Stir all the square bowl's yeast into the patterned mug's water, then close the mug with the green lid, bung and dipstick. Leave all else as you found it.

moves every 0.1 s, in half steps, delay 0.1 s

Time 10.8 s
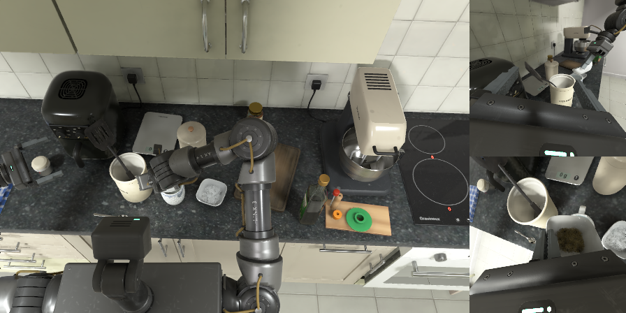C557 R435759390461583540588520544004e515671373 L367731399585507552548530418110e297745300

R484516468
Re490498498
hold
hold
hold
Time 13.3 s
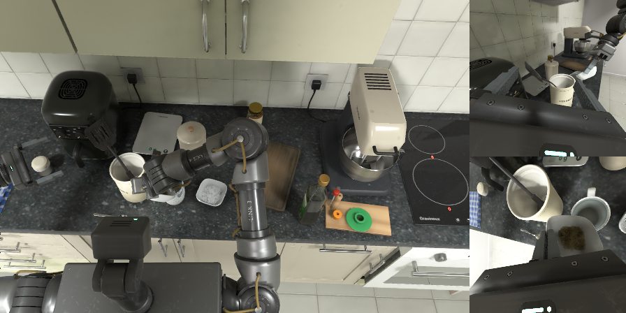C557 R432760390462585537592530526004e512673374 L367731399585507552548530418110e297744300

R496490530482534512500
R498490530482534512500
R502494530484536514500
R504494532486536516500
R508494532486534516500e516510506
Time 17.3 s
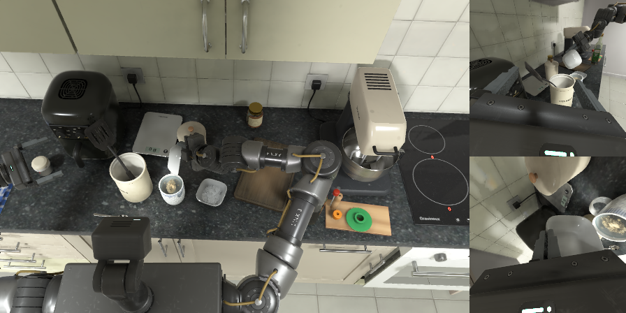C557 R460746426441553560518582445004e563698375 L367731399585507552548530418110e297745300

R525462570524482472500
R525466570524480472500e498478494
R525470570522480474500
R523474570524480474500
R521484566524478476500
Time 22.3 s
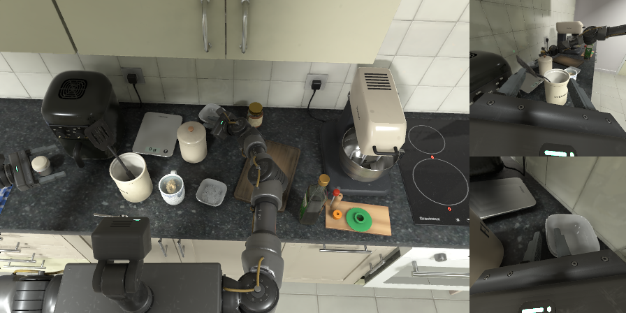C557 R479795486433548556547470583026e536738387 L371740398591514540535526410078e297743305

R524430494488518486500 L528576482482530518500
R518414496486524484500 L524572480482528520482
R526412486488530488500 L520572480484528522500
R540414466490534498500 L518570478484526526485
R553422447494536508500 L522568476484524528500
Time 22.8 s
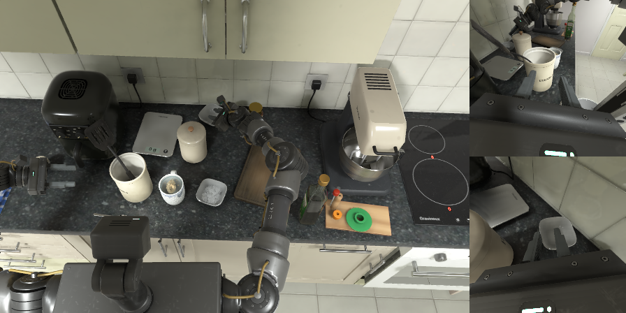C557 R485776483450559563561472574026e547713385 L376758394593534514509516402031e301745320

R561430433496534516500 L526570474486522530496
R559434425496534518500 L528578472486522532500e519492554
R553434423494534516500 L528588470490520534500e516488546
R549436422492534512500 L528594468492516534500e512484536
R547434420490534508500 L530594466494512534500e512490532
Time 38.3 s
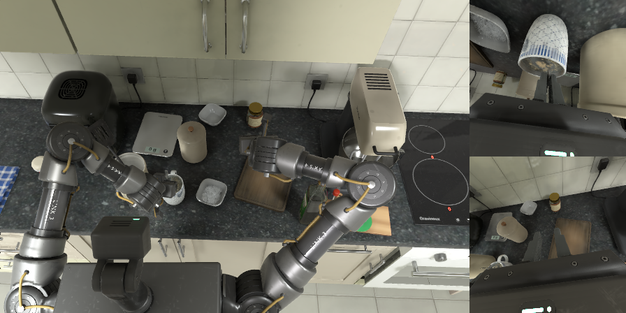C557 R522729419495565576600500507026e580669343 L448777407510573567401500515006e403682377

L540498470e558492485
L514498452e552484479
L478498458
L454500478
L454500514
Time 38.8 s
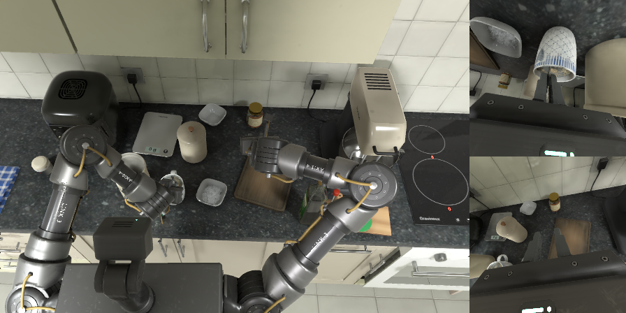C557 R522729419494564576600500507026e580669343 L451777399511573568401500516006e411680374

L470502540
L504502548
L534500536
L548498502
L542498470
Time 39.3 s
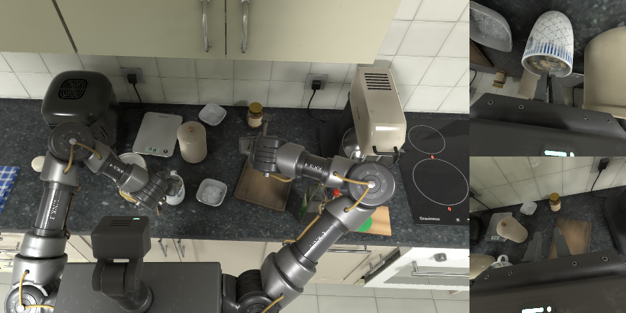C557 R522729419495565576600500507026e580669343 L451778406510574567401500515006e405683376

L512498454
L480500454
L454500480
L450500512
L472500540
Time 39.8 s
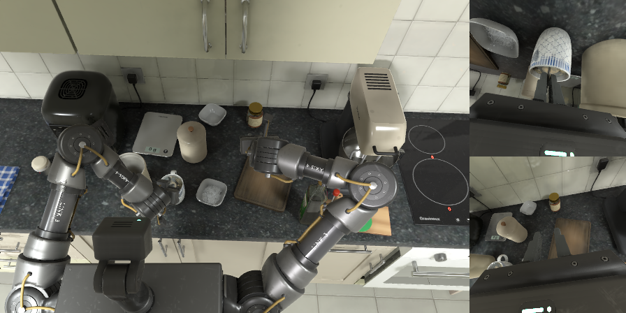C557 R522729419494564576600500507026e580669343 L449777399511573567401500516006e410681374

L502500550
L534500532
L550500504e542502492
L540498470
L514498452
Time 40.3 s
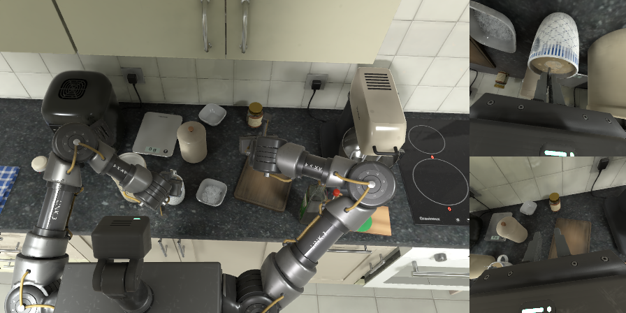C557 R522729419495565576600500507026e580669343 L453777405510573567401500515006e408682375

L478498456
L458500478
L470500508
L496500528
L510500526
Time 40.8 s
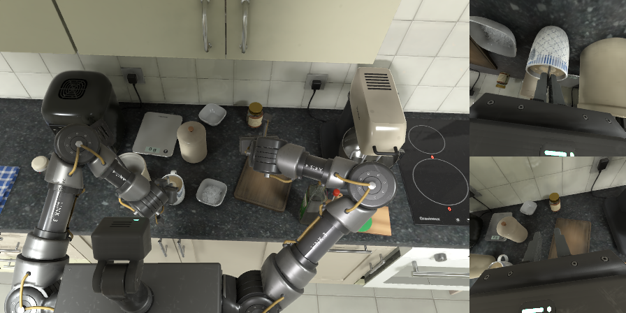C557 R522729419495564576600500507026e580669343 L449777400511573567401500516006e408681375

hold
L504500500
hold
hold
hold
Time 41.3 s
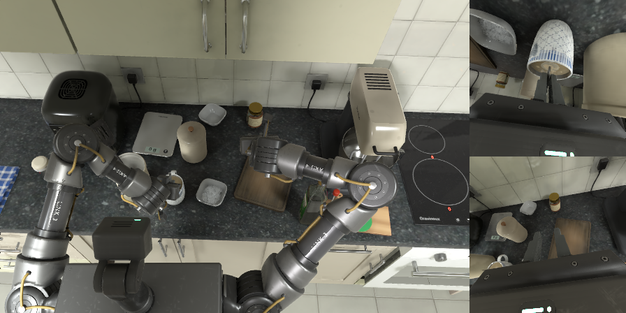C557 R522729419495564576600500507026e580669343 L450777403511573567401500516006e406682376

hold
hold
hold
hold
hold
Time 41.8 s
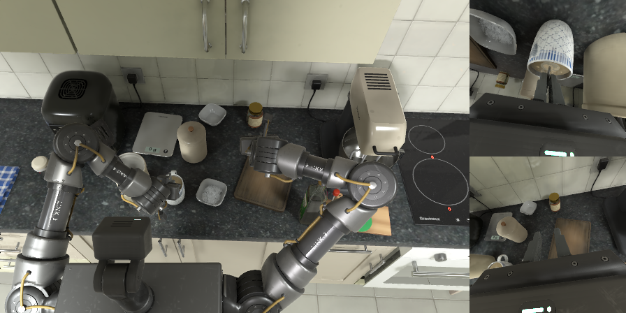C557 R522729419494564576600500507026e580669343 L450777403511573567401500516006e406682376

hold
hold
hold
hold
hold
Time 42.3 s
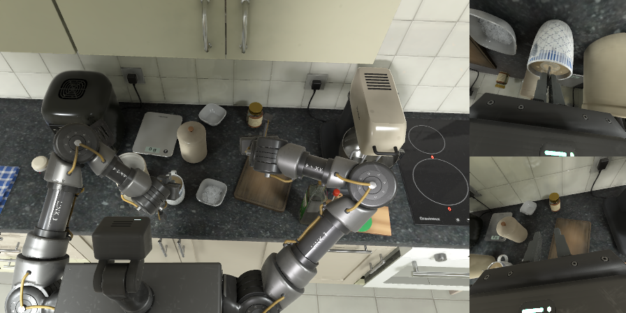C557 R522729419494564576600500507026e580669343 L450777403511573567401500516006e406682376

hold
hold
hold
hold
hold
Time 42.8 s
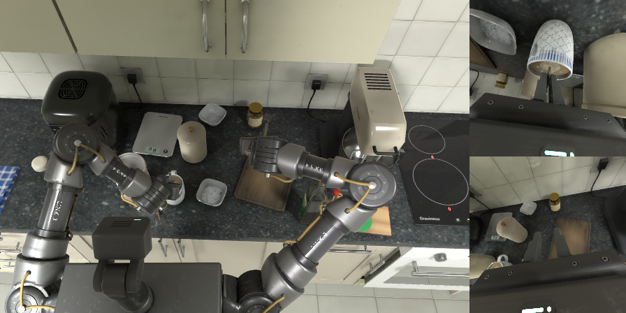C557 R522729419494564576600500507026e580669343 L450777403511573567401500516006e406682376

hold
hold
hold
hold
hold
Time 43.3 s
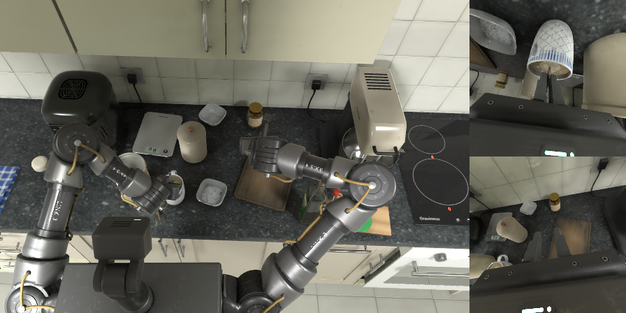C557 R522729419495564576600500507026e580669343 L450777403511573567401500516006e406682376

hold
hold
hold
hold
hold
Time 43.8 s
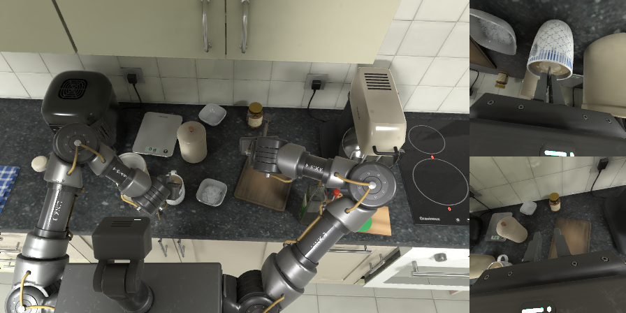C557 R522729419495564576600500507026e580669343 L450777403511573567401500516006e406682376

hold
hold
hold
hold
hold
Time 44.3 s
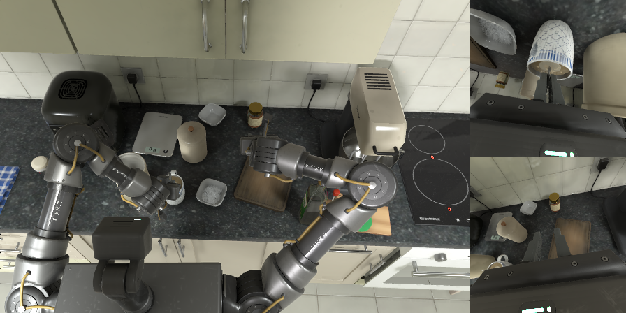C557 R522729419495564576600500507026e580669343 L450777403511573567401500516006e406682376

hold
hold
hold
hold
hold
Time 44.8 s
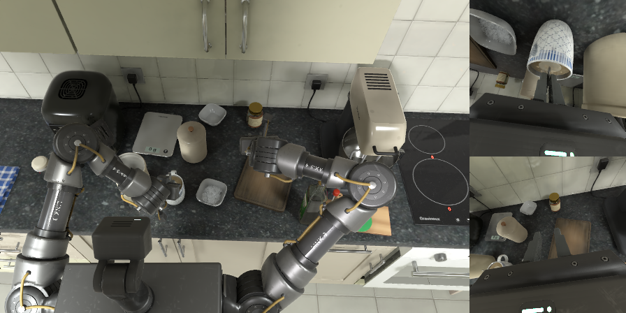C557 R522729419495564576600500507026e580669343 L450777403511573567401500516006e406682376

hold
hold
hold
hold
hold
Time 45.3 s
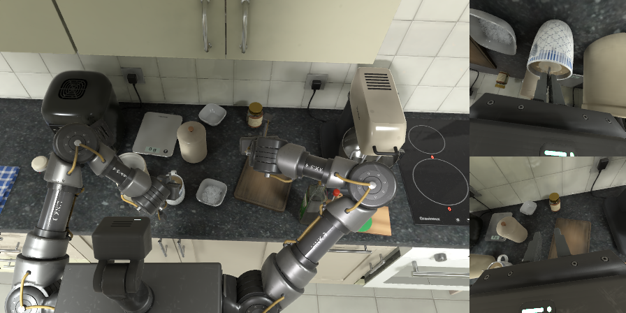C557 R522729419495564576600500507026e580669343 L450777403511573567401500516006e406682376

hold
hold
hold
hold
hold
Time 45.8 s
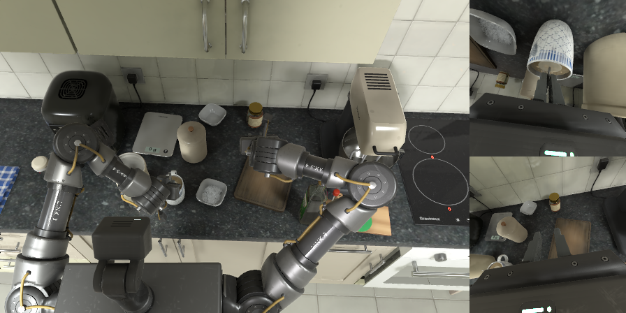C557 R522729419495564576600500507026e580669343 L450777403511573567401500516006e406682376

hold
hold
hold
hold
hold
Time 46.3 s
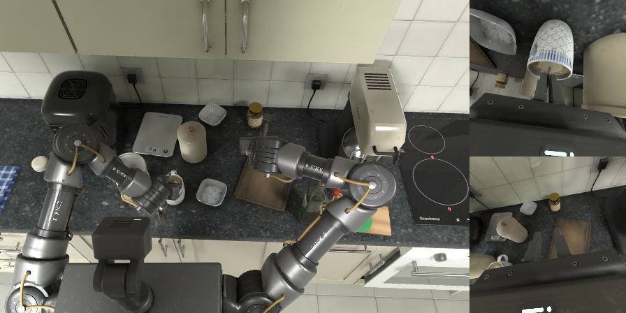C557 R522729419495564576600500507026e580669343 L450777403511573567401500516006e406682376

hold
hold
hold
hold
hold
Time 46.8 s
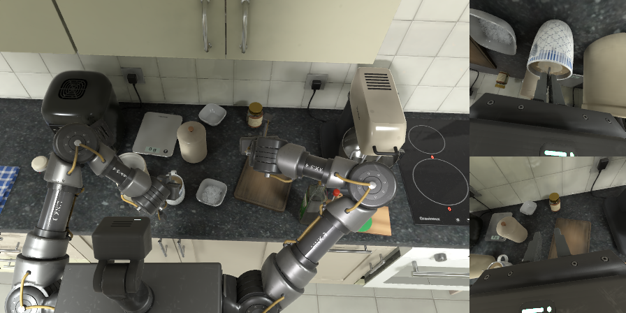C557 R522729419495564576600500507026e580669343 L450777403511573567401500516006e406682376

hold
hold
hold
hold
hold
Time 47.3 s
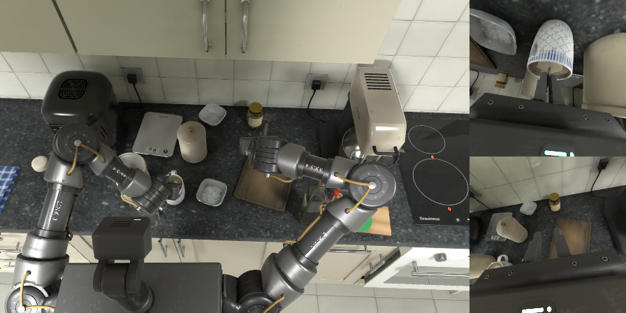C557 R522729419495564576600500507026e580669343 L450777403511573567401500516006e406682376

hold
hold
hold
hold
hold
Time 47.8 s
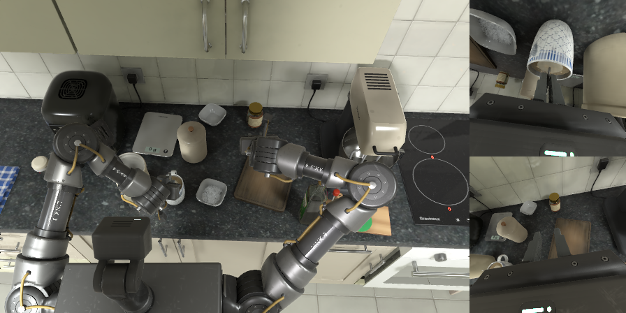C557 R522729419495564576600500507026e580669343 L450777403511573567401500516006e406682376

hold
hold
hold
hold
hold
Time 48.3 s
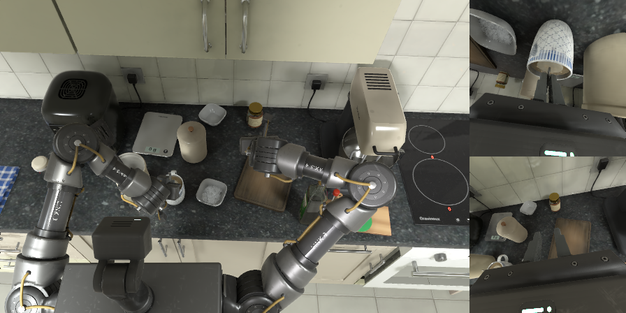C557 R522729419495564576600500507026e580669343 L450777403511573567401500516006e406682376

hold
hold
hold
hold
hold
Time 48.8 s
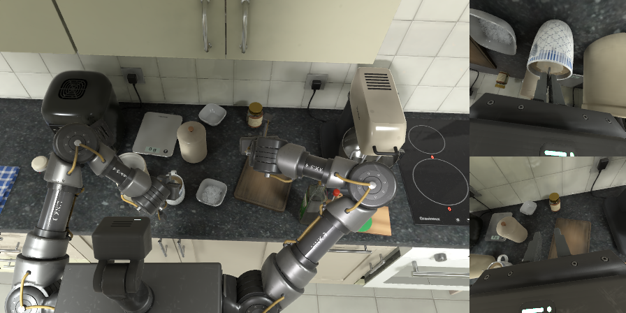C557 R522729419495564576600500507026e580669343 L450777403511573567401500516006e406682376

hold
hold
hold
hold
hold
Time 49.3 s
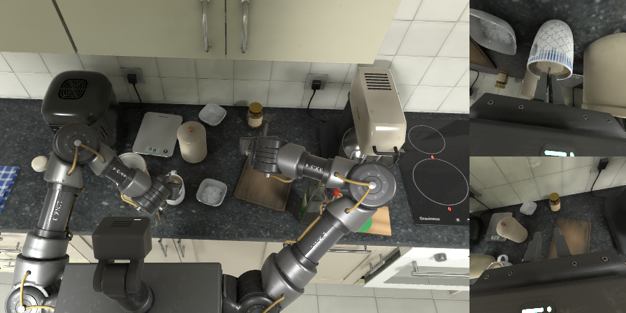C557 R522729419495564576600500507026e580669343 L450777403511573567401500516006e406682376

hold
hold
hold
hold
hold
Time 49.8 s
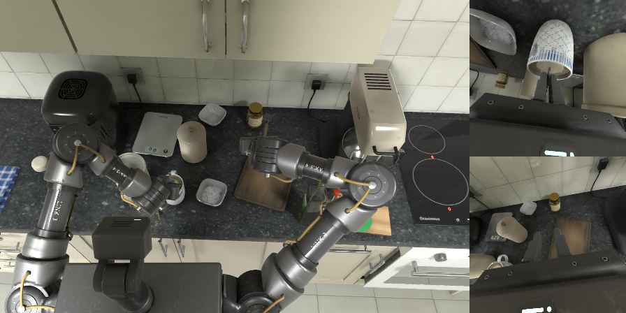C557 R522729419495564576600500507026e580669343 L450777403511573567401500516006e406682376

hold
hold
hold
hold
hold
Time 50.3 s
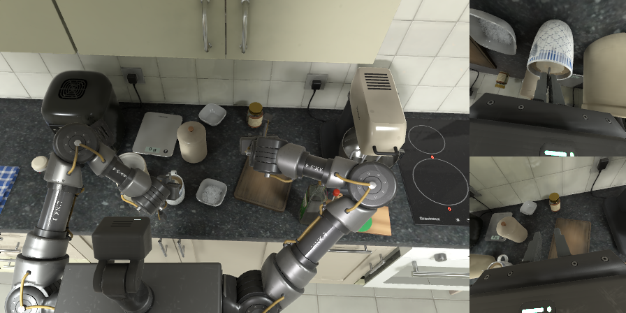C557 R522729419495564576600500507026e580669343 L450777403511573567401500516006e406682376

hold
hold
hold
hold
hold
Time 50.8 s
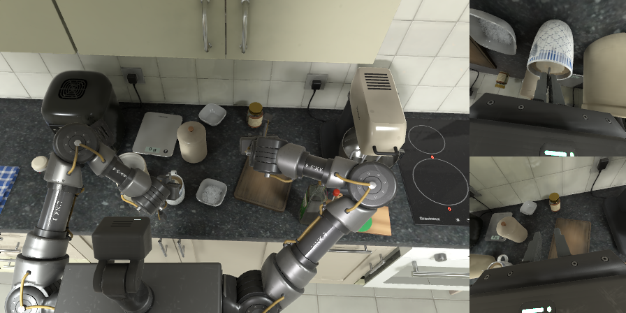C557 R522729419495564576600500507026e580669343 L450777403511573567401500516006e406682376

hold
hold
hold
hold
hold
